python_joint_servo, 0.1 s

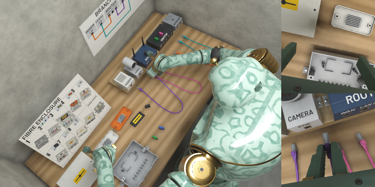R joints 42 25 -52 95 53 -101 84, 538 -155 84, 47 -4 -88, -7 -100 0, 12. L joints 106 77 -123 117 -128 69 -153, 417 385 157, 27 0 -96, 0 -100 0, 110. Torso joints 424. Base. Camera 40 400 1303, 34 -30 -89, -81 -58 -11
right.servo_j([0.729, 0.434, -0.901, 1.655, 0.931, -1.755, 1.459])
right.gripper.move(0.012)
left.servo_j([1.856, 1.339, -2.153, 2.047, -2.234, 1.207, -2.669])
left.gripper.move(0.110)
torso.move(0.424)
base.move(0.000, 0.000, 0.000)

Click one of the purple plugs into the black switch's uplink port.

right.servo_j([0.716, 0.585, -0.878, 1.722, 0.958, -1.633, 1.324])
right.gripper.move(0.000)
